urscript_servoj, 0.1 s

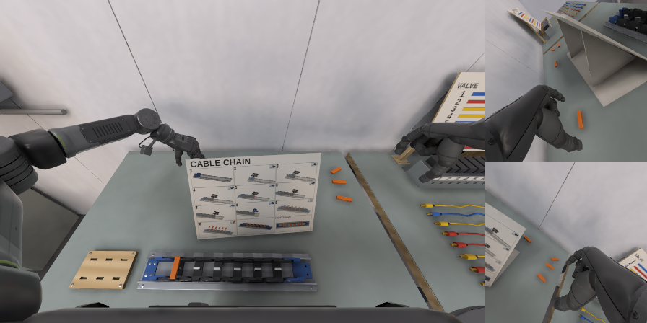R joints 144 100 -113 129 -96 87 -150, 328 -403 337, 0 0 -100, 100 0 0, 50, tips 15 3 124, 15 91 125, 7 44 74, -10 40 66, -22 39 59. L joints 89 46 -104 80 126 -54 -68, 509 201 132, 4 1 -100, -9 100 1, 59, tips 15 4 124, 15 -97 126, 7 -43 74, -10 -40 66, -21 -39 59. Torso joints 397. Base. Head 0 48. Camera 70 -1 627, 67 0 -74, 0 -100 0
servoj([2.5193, 1.7418, -1.9767, 2.2453, -1.6798, 1.5197, -2.6259]) # right
rq_move(123) # right
set_thumb([0.015, 0.003, 0.124]) # right
set_index([0.015, 0.091, 0.125]) # right
set_middle([0.007, 0.044, 0.074]) # right
set_ring([-0.010, 0.040, 0.066]) # right
set_little([-0.022, 0.039, 0.059]) # right
servoj([1.5492, 0.8109, -1.8226, 1.3877, 2.1959, -0.9373, -1.1846]) # left
rq_move(97) # left
set_thumb([0.015, 0.004, 0.124]) # left
set_index([0.015, -0.097, 0.126]) # left
set_middle([0.007, -0.043, 0.074]) # left
set_ring([-0.010, -0.040, 0.066]) # left
set_little([-0.021, -0.039, 0.059]) # left
set_torso([0.397])
set_base([0.000, 0.000, 0.0000])
set_head([-0.0006, 0.8374])

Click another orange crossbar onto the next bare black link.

servoj([2.5211, 1.7404, -1.9746, 2.2436, -1.6764, 1.5223, -2.6262]) # right
set_ring([-0.010, 0.039, 0.065]) # right
set_little([-0.021, 0.039, 0.060]) # right
servoj([1.4647, 0.6470, -1.7865, 1.1302, 2.2757, -1.0913, -1.4487]) # left
rq_move(96) # left
set_thumb([0.015, 0.003, 0.124]) # left
set_index([0.015, -0.098, 0.126]) # left
set_torso([0.396])
set_head([0.0008, 0.8368])
